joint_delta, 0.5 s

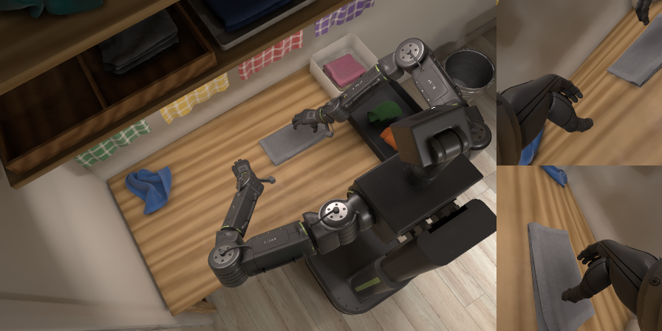R joints 89 19 -129 100 25 -32 85, 493 15 885, 5 4 -100, 73 68 6, 64, tips 12 1 105, 18 77 106, 3 77 106, -11 78 102, -23 79 90. L joints 68 82 -101 123 27 -36 63, 442 307 931, 8 -2 -100, -98 19 -8, 41, tips 12 -13 104, 18 -67 105, 3 -67 105, -11 -68 103, -24 -69 92. Torso joints 803. Base. Camera -59 452 2288, 36 -11 -93, -52 -85 -10

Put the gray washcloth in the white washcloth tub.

R522463470449548594447499t500500500i500500500m500500500r500500500l500500500 L516531501485575530414501t500500500i500500500m500500500r500500500
